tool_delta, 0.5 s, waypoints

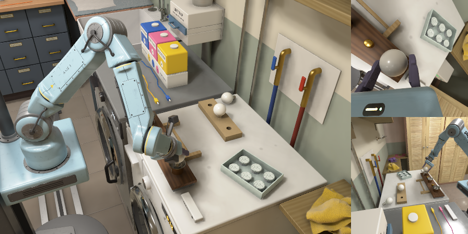R 28 760 789, 56 70 45, 83 -50 -25, 61. Base. Camera 883, 0 61 79, 100 0 0

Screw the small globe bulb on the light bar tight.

R515492518561468435500 B500500500
